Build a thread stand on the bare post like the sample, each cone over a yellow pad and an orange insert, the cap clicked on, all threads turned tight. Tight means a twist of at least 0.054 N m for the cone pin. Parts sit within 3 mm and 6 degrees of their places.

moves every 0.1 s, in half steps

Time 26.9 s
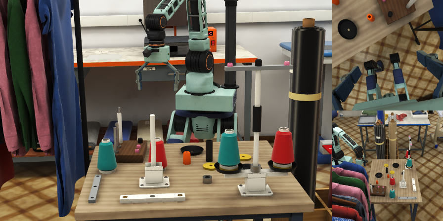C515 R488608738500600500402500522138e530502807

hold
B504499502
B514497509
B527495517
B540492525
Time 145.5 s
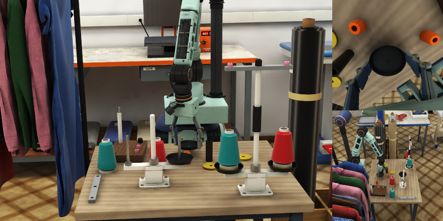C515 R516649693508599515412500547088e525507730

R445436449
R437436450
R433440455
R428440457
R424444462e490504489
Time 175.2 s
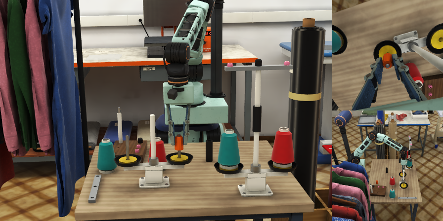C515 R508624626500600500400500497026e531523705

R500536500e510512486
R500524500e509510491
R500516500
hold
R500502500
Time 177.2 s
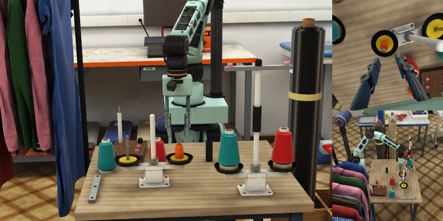C515 R507618636499600501400499497041e531516714

R481504597510500501500
R479514598510500501500
R477524596512500500500
R477530596512500500500
R474536592512500500500
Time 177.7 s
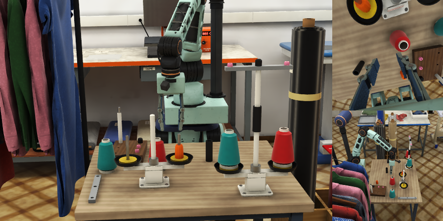C515 R502622660499600508400499497049e528508728

R474538590512500500500
R474540590514500500500
R476538590514500500500e497496508
R476538588512500500500e497496506
R474540590512498500500e495498505
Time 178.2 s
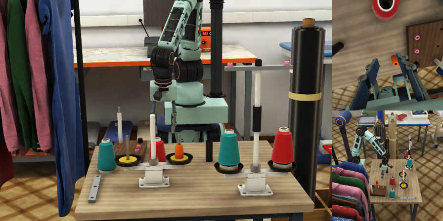C515 R495632685499598519400499497049e525506733

R476538578510500501500
R484534559508500501500
R491522536506500501500
hold
hold
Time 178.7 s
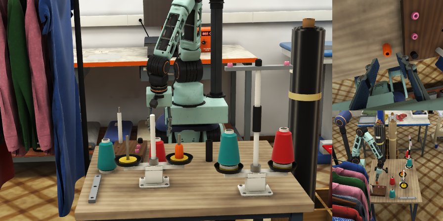C515 R490641701499597526400500497049e524507732

R500500498
hold
hold
hold
R500502500
hold
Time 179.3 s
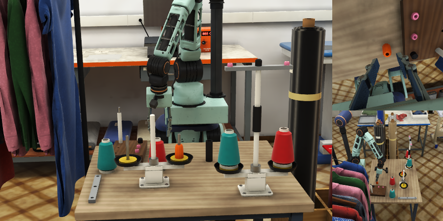C515 R490641701498597526400499497049e524507731

hold
R500504500
R500522498
R498544498
R498552498
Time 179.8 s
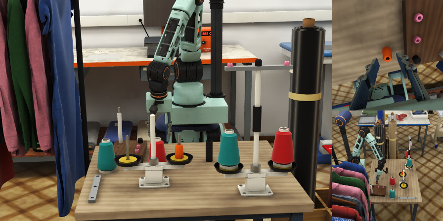C515 R490647701498596526400499497049e524509726

R498544500
R500530500
R500516500
R500506500
hold
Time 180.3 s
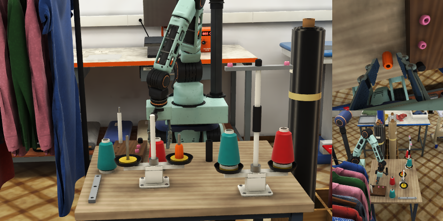C515 R490653701498596526400499497049e524513719

hold
R500500500498500500468
hold
hold
hold
hold
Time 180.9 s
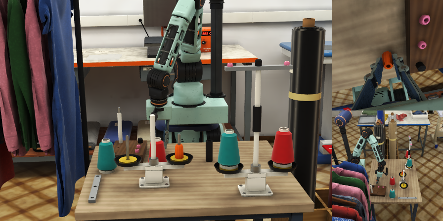C515 R490653701498597525400499497027e524512720

hold
hold
R500492500
R499482496
R494464473500494500500
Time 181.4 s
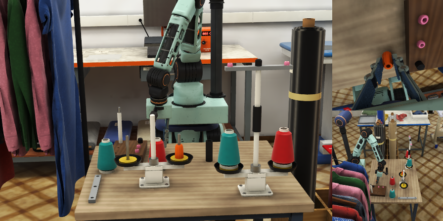C515 R490651700498597525400499497026e524511721

R489448447502490500500
R485436431502488500500
R482430424500486500500
R479430420500484500500
R479432418500484500500
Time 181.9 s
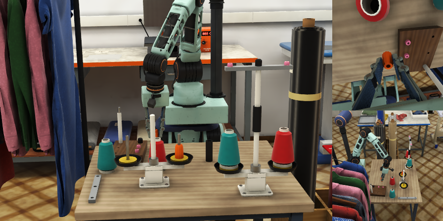C515 R486634683495597525401499485026e524511723

R480434416500484500500
R480434416500484500500
R479436416500484500500e501520464
R480438414500482500500
R480442410500482500500
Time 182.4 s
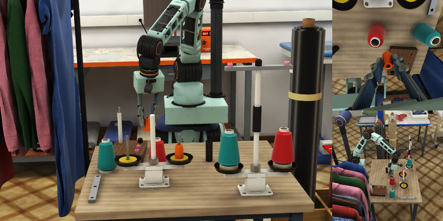C515 R480616660492597525405500470026e524515715

R477446408500482500500
R477452406498482500500
R477456404498482500500
R476462400500482500500
R474472401500482500500
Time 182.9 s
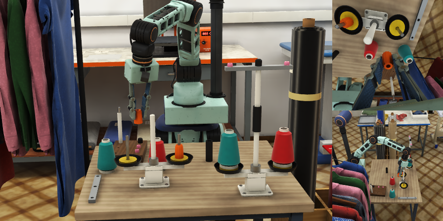C515 R474603634488596523411500455026e518528698

R481500422498484500500
R487520447498488500500
R494520473
hold
hold
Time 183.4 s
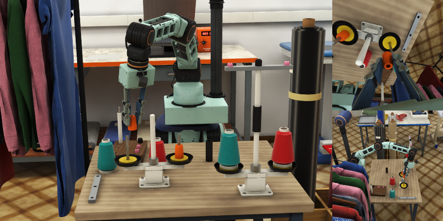C515 R471605622486596522415500447026e512540689

R500500500
R498502498
R484506502
R473514506
R476522505
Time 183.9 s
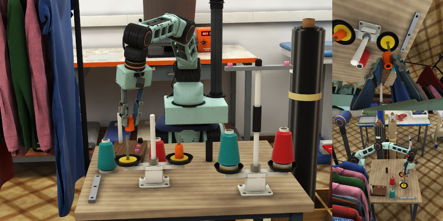C515 R468606622486597522415500447026e511541689

R486524502498500500500
R494520501
R498516500
R500522500
R500532500
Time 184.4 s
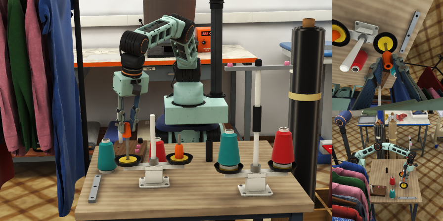C515 R466611623486597521415499447026e511541689

R500542500
R500548500
R500550500
R500550500e509514489
R502544498
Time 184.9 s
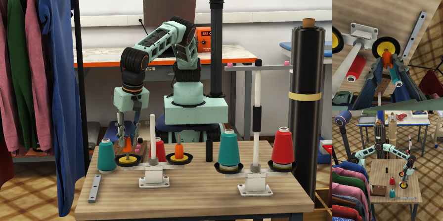C515 R466625623486597521415499447026e512543687

R502536498
R500524500
R500514500
R500506500
hold
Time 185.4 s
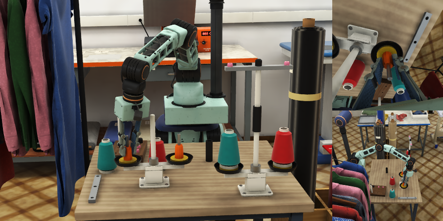C515 R467631623486597521415499447026e513545686

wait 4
R500498502
hold
hold
hold
R500500500500500500515
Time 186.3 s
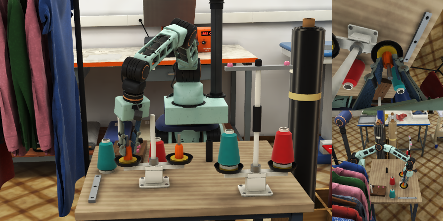C515 R467631623486597521415499447026e513544686

hold
hold
hold
R500498500
R500484500
